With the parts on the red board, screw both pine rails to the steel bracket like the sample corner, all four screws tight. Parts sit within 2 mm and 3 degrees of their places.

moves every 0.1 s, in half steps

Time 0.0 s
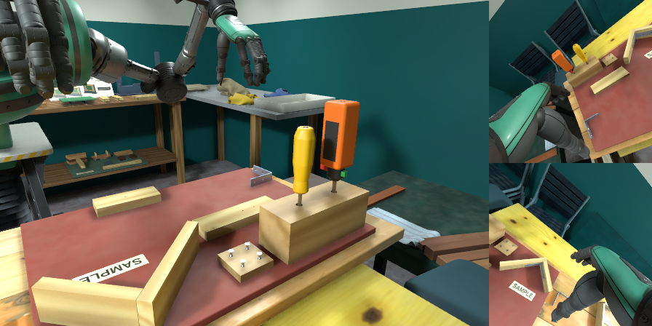C519 R446508340500600500563501423096t515488623i521606624m504606625r487607622l472604602e357485322 L496514434500600500437500577096t515512623i521394624m504394625r487393622l472396602e444523501

hold
B500503503
B501512509
B503525518
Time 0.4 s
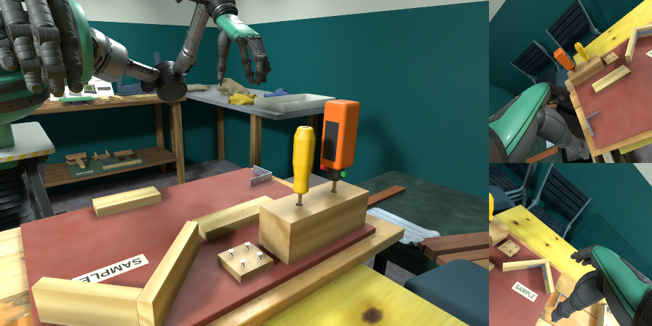C519 R447508341500600501564501423096t515488623i521606624m504606625r487607622l472604602e359485323 L496514436500600500436500577096t515512623i521394624m504394625r487393622l472396602e445523503

B504536526
R512502509 B504545534
B505551538
B505554540
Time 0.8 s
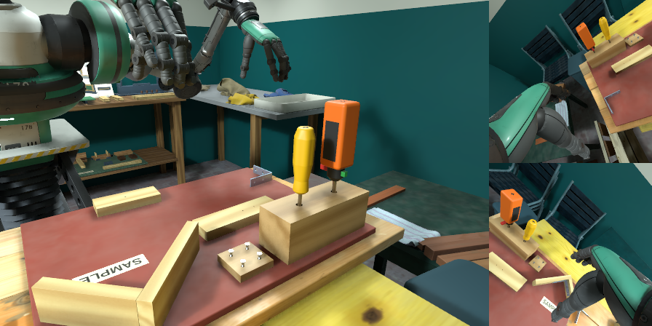C519 R474508365500600500572501431096t515488623i521606624m504606625r487607622l472604602e384485335 L513515465500600500428500569096t515512623i521394624m504394625r487393622l472396602e452523522

B505554540
B504551538
B504544533
B503535527
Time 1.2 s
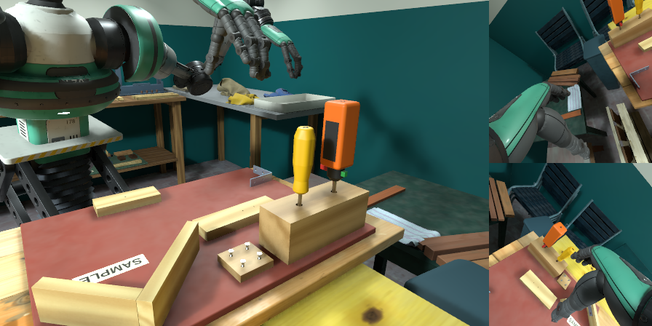C519 R498508392499600500579501439096t515488623i521606624m504606625r487607622l472604602e412485352 L526515495500600499421500561096t515512623i521394624m504394625r487393622l472396602e459523546

B502524519
B501512509
L494494494
hold
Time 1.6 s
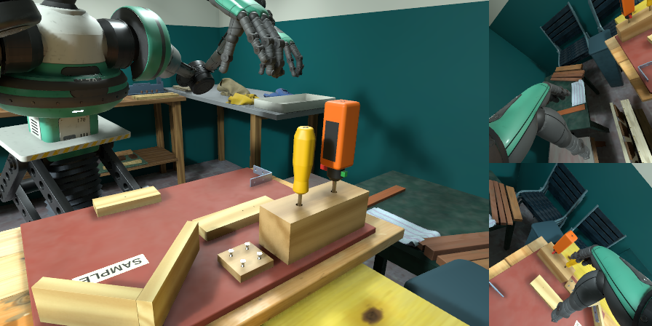C519 R502508397499600500580501441096t515488623i521606624m504606625r487607622l472604602e420485358 L527514501500600499420500559096t515512623i521394624m504394625r487393622l472396602e460523553

hold
hold
hold
hold
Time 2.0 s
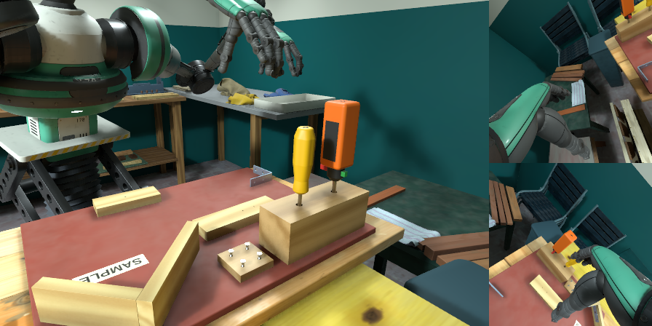C519 R502508397499600500580501441096t515488623i521606624m504606625r487607622l472604602e420485358 L527514501500600499420500559096t515512623i521394624m504394625r487393622l472396602e460523553

hold
hold
hold
hold
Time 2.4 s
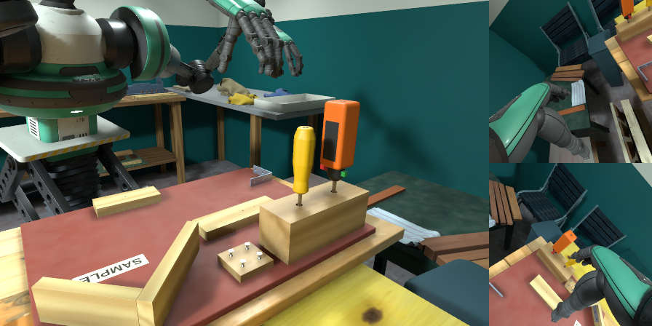C519 R502508397499600500580501441096t515488623i521606624m504606625r487607622l472604602e420485358 L527514501500600500420500559096t515512623i521394624m504394625r487393622l472396602e460523553

hold
Rr500497501
Ri501500500m501500500r500476499l501488505
Ri502500500m502500500r501442481l505457504
Ri502500500r502441455l507438480
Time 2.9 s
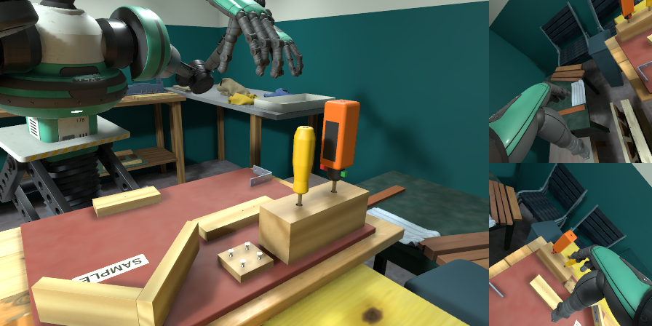C519 R502508397499600500580501441096t515488623i522605624m505606625r487575619l474586609e420485358 L527514501500600500420500559096t515512623i521394624m504394625r487393622l472396602e460523553

Rr503464451l505452456
Rl503480459
hold
Rr500500497l500501492
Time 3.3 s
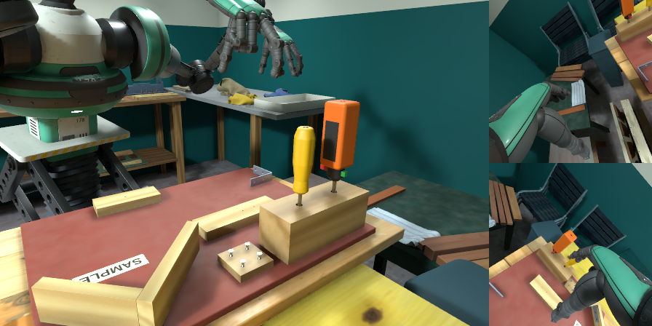C519 R502508397499600500580501441096t515488623i523606624m506606625r490539571l479538564e420485358 L527514501500600500420500559096t515512623i521394624m504394625r487393622l472396602e460523553

Rr500500498
R501502504504500499500r500500498
R504506511510500499500r500500498l500500499
R506512521518500498500r500500498e502508499
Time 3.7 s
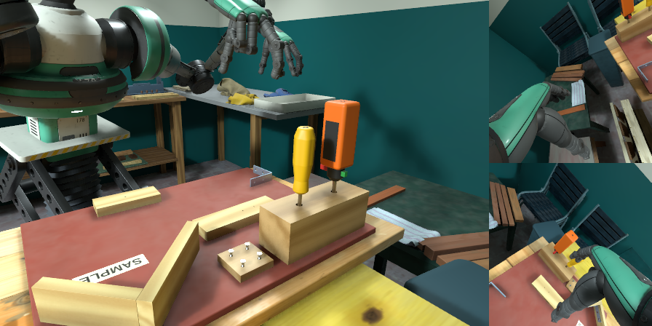C519 R502508398500600504580502441096t515488623i523606624m506606625r490539568l478539560e420486358 L527514501500600500420500559096t515512623i521394624m504394625r487393622l472396602e460523553

R508516533527502497500e499510496
R509520543537504495500r500501499e498518494
R511522555547506496500r500501499e498524494
R513520566558508496500e497528492
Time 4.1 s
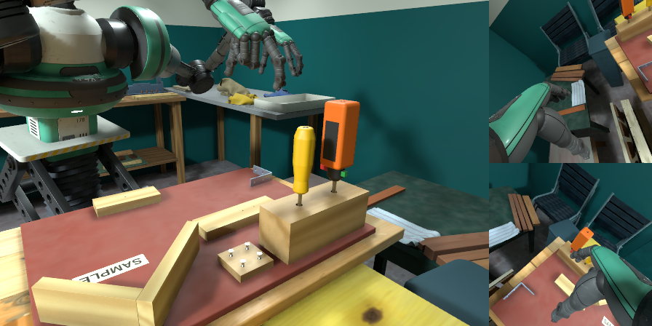C519 R504512408503596529579515441096t515488623i523606624m506606625r490540567l478539560e420489357 L527514501500600500420500559096t515512623i521394624m504394625r487393622l472396602e460523553

R511514573567512497500e497534491
R509504580577518502500e495540491
R510492581587522507500e493542492
R509478580598526512500e490546491
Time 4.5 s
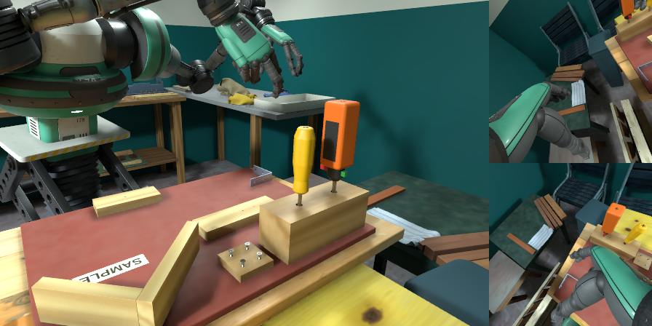C519 R507512427509567574571548449096t515488623i523606624m506606625r490540566l478539560e419496356 L527514501500600500420500559096t515512623i521394624m504394625r487393622l472396602e460523553

R511464573607530519500e490550491
R515448559612534528500e489552493
R519436540617536535500e488552496
R522428520622536544500e486552497
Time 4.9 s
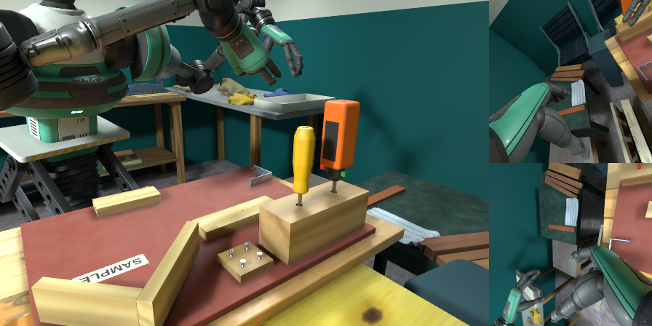C519 R510500441525498597549586489096t515488623i523606624m506606625r490540566l478539560e417507355 L527514501500600500420500559096t515512623i521394624m504394625r487393622l472396602e460523553

R525426499626534550500e484548497
R529434481626532557500e485544499
R533444467626528561500e487538500
R532460459625524564500e490534501
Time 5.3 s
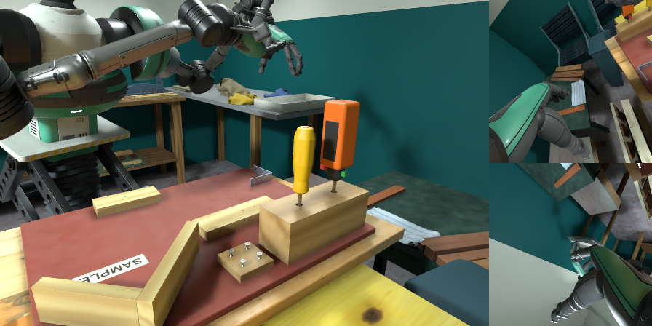C519 R518483436559441555519577562096t515488623i523606624m506606625r490540566l478539560e414515354 L527514501500600500420500559096t515512623i521394624m504394625r487393622l472396602e460523553

R530478460623520564500e492528503
R527498463620516563500
R522518467617514565500
R518538472615512565500
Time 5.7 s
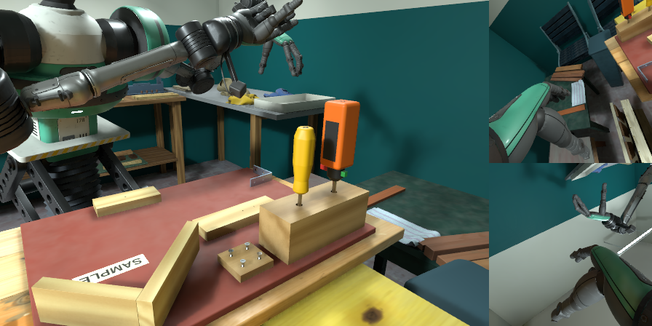C519 R526483425590457496508507599096t515488623i523606624m506606625r490540566l478539560e413519355 L527514501500600500420500559096t515512623i521394624m504394625r487393622l472396602e460523553

R514554474610514565500e502504506
R508572476606518564500e503496503
R501582472603524563500e504488501
R494598470601530564500e506486498
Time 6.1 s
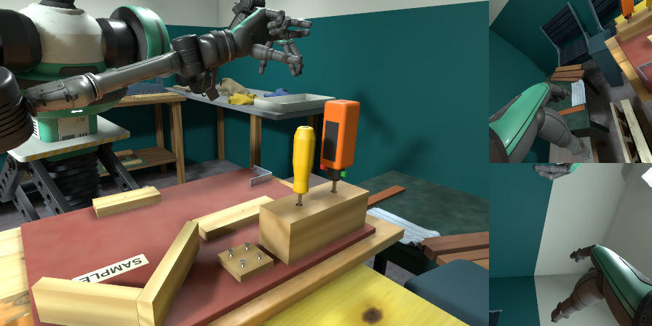C519 R528500419594518472533442575096t515488623i523606624m506606625r490540566l478539560e414518355 L527514501500600500420500559096t515512623i521394624m504394625r487393622l472396602e460523553

R483604466597536563500e504480494
R473606459590544561500e504474492
R461600457580550558500e502470493
R452590455569554552500e502468493
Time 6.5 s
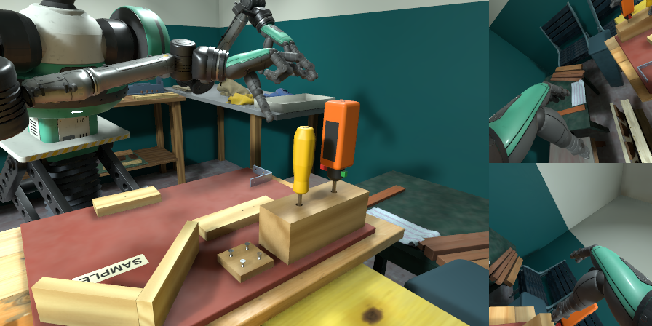C519 R521525411565573478576437513096t515488623i523606624m506606625r490540566l478539560e414514354 L527514501500600500420500559096t515512623i521394624m504394625r487393622l472396602e460523553

R447578457557556547500e501466491
R442568457548556545500e501468491
R441556460539554539500e501468491
R438546463531552534500e500472494
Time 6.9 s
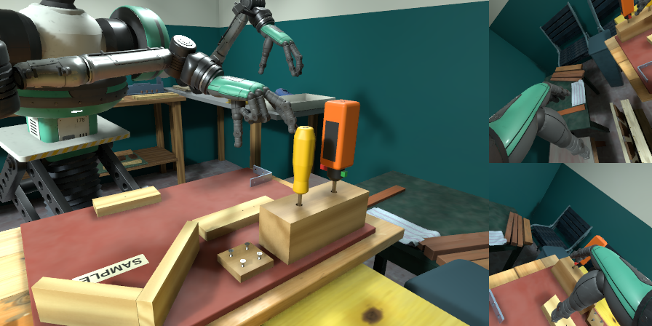C519 R508541403531595491586468461096t515488623i523606624m506606625r490540566l478539560e414508352 L527514501500600500420500560096t515512623i521394624m504394625r487393622l472396602e460523553

R439536466523548530500e501474496
R443526471516544528500e501476497
R449520476513538523500e501480497
R457514479509532518500e499482498
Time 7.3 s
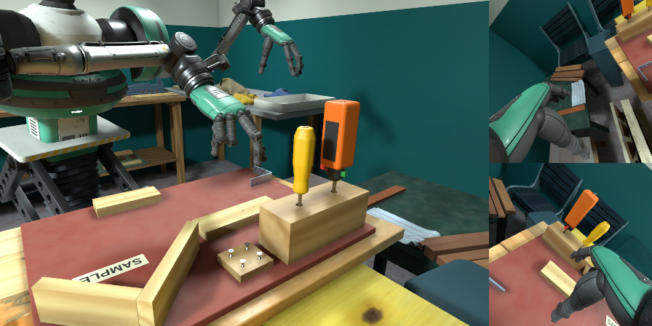C519 R494548397510599498572491431096t515488623i523606624m506606625r490540566l478539560e414503351 L527514501500600500420500559096t515512623i521394624m504394625r487393622l472396602e460523553

R462510482505526515500e499484498
R469506485503520514500e500488500
R480502490501514510500e503492501
R490500495501508504500e503494501
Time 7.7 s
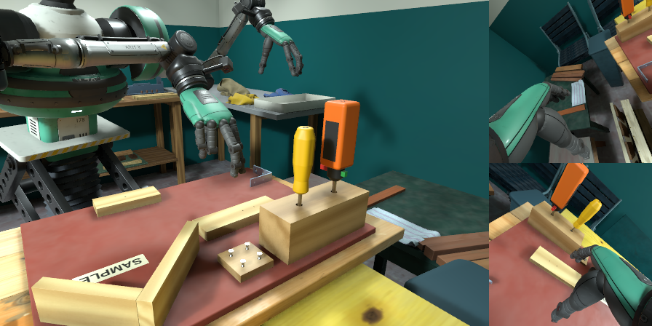C519 R487550394501600500561500421096t515488623i523606624m506606625r490540566l478539560e413501350 L527514501500600500420500559096t515512623i521394624m504394625r487393622l472396602e460523553

R496500499501504502500
hold
hold
hold
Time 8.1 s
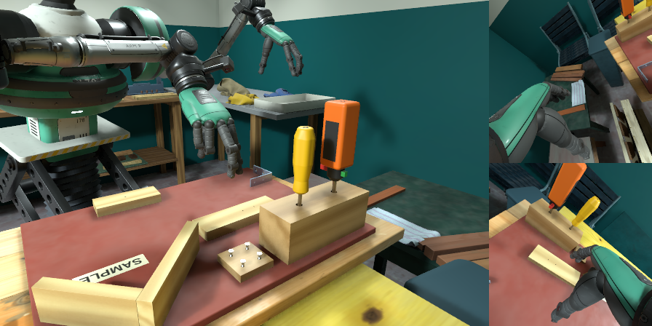C519 R487550393500600501559501419096t515488623i523606624m506606625r490540566l478539560e414500350 L527514501500600500420500559096t515512623i521394624m504394625r487393622l472396602e460523553

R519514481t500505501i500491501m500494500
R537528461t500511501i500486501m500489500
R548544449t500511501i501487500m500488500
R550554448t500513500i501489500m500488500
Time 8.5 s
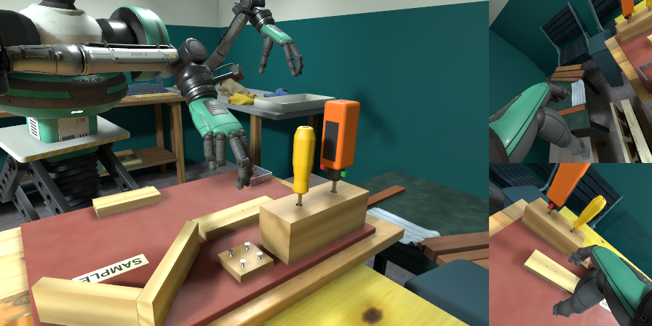C519 R493555387499600501559501419081t515498624i523592625m506596625r490540566l478539560e414503350 L527514501500600500420500559096t515512623i521394624m504394625r487393622l472396602e460523553

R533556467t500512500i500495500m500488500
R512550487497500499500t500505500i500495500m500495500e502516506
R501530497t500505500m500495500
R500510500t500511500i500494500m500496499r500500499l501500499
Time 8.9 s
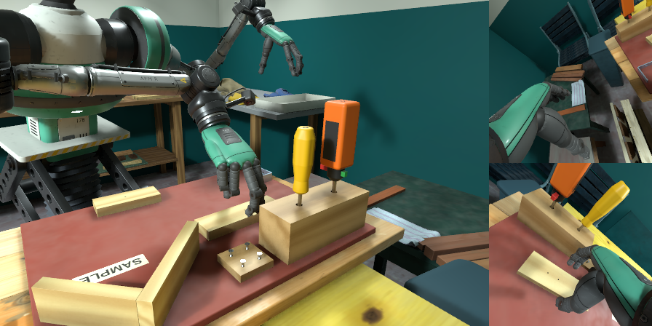C519 R497565382499600500559500419063t515507624i524585625m506586625r490540566l478539560e414506352 L527514501500600500420500559096t515512623i521394624m504394625r487393622l472396602e460523553

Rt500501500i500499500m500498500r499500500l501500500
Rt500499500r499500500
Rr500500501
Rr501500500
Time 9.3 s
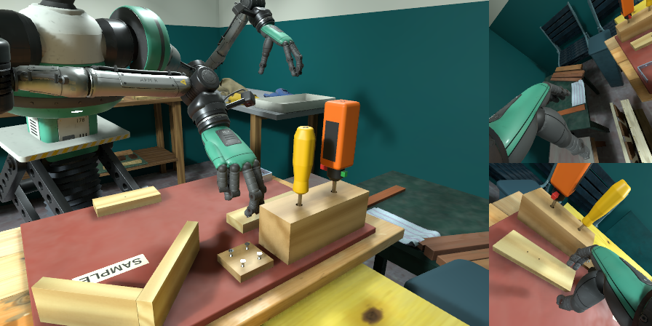C519 R497565382500600500559500419059t515510624i524583625m506584625r490540566l479539560e414507352 L527514501500600500420500559096t515512623i521394624m504394625r487393622l472396602e460523553

hold
hold
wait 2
R522488509507500491500
R549476519515498482500
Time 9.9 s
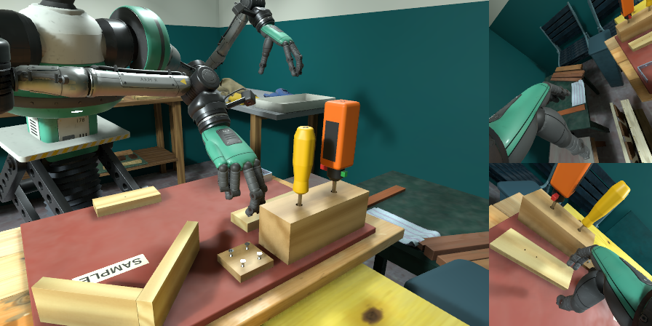C519 R499565383502600502559500419059t515510624i524584625m506584625r491540566l479539560e414507352 L527514501500600500420500559096t515512623i521394624m504394625r487393622l472396602e460523553

R569472526519498476500
R572478529518498474500
R550508520512498481500
R522534509e503516509
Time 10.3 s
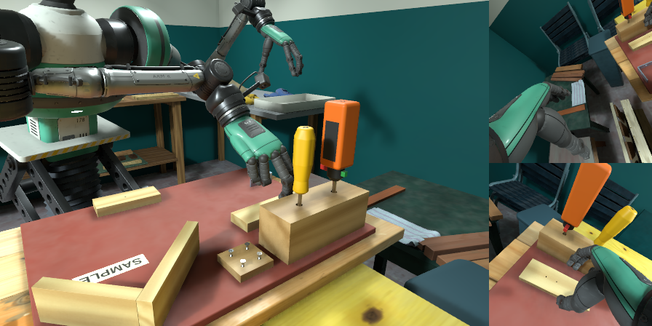C519 R513561389517598514561500420059t515510624i524584625m506584625r491540566l479539560e417509355 L527514501500600500420500559096t515512623i521394624m504394625r487393622l472396602e460523553

R505530502503500497500e501510504
hold
hold
Rm501500500
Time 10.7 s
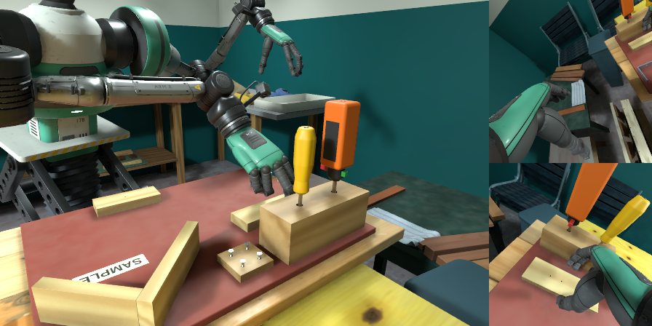C519 R514565389519597515560501420059t515510624i524584625m506584625r491540566l479539560e417511356 L527514501500600500420500559096t515512623i521394624m504394625r487393622l472396602e460523553

hold
hold
R500500500
R500506500
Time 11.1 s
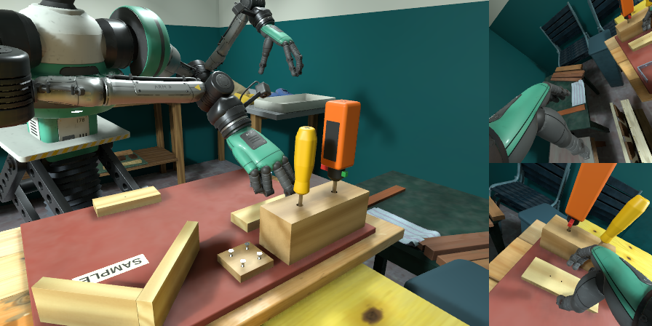C519 R514565389519597515560501420059t515510624i524584625m507584625r491540566l479539560e417511356 L527514501500600500420500559096t515512623i521394624m504394625r487393622l472396602e460523553

R500516500
R500522500m499500500
R500524500
R500526500500502500500
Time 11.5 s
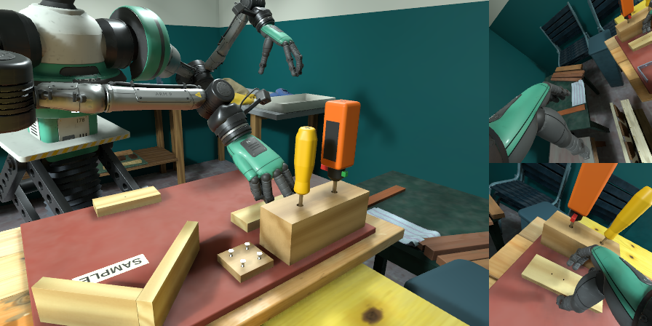C519 R514569389519597515561501420059t515510624i524584625m506584625r491540566l479539560e417513356 L527514501500600500420500559096t515512623i521394624m504394625r487393622l472396602e460523553

R499524498
R500516500
hold
hold
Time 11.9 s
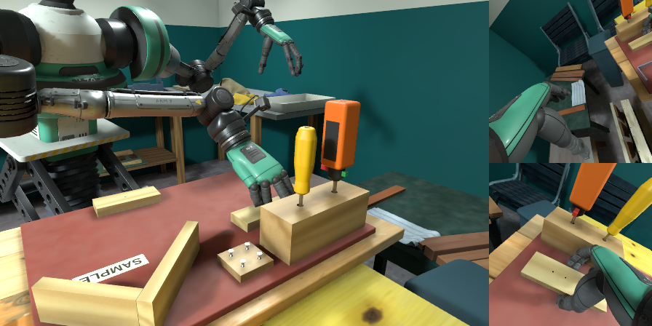C519 R514572389520597514560499420059t515510624i524584625m506583624r491540566l479539560e417514357 L527514501500600500420501559096t515512623i521394624m504394625r487393622l472396602e460523553

hold
Rt500506500i500494500m500495501
R500506500t500511500i500489500m500490501
Rt500512500i500488500m500489501
Rt500498500i500495500m500488500
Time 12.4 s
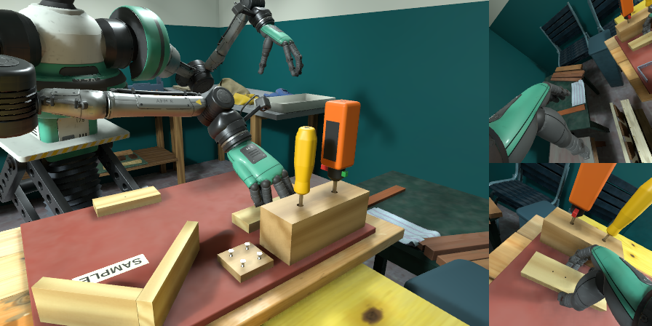C519 R514572389520597514560499420047t515516625i524577626m507579625r491540566l479539560e417514357 L527514501500600500420500559096t515512623i521394624m504394625r487393622l472396602e460523553

Rt500500499i499499500m500494500
R497508503t502519496i499492498m499494498r499500498l500500499
Rt503538490i498484497m499488496r500500497l500500497
R497502503t505547483i498477494m499480493r500500497
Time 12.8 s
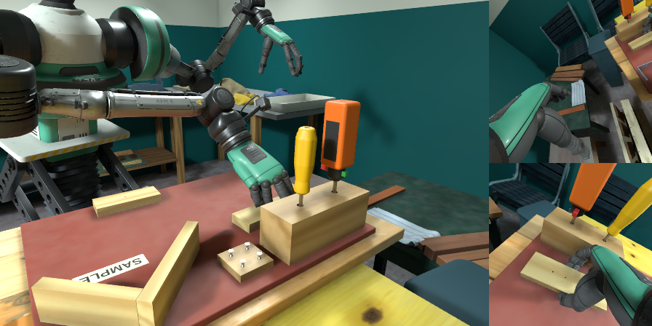C519 R514572389520597514560499420045t515517624i524576625m507577625r490540565l479539559e417514357 L527514501500600500420500559096t515512623i521394624m504394625r487393622l472396602e460523553

R494484500r500500497l501500497
R487464498t505545483i497474493m499477493r500500497e492478484
R458460490500500500500r500500497l501501498
R428472483r500500497l500500498
